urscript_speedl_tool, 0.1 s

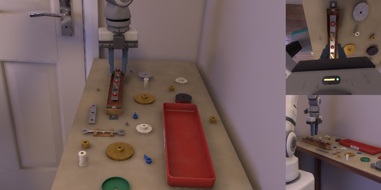R -58 365 863, 0 100 1, 99 0 14, 26. Base. Camera 444, 2 47 89, 100 -5 0

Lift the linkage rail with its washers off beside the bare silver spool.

speedl(in_tool([-0.034, -0.013, 0.085, -0.01, 0.02, 0.39]), a=5)
rq_move(195)
set_base([0.000, 0.000, 0.00])
